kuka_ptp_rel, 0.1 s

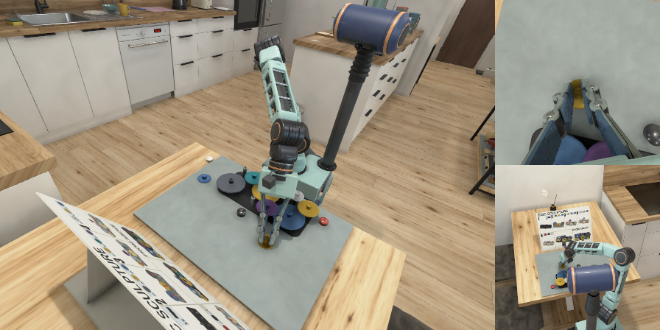R joints -117 -26 -87 116 138 -43 29, 512 135 802, 43 17 -89, 35 -94 -1, 15. Torso joints 55. Base. Camera 931 282 1372, -69 -38 -61, -54 84 9

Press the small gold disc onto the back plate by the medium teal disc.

GRIP(0.0)
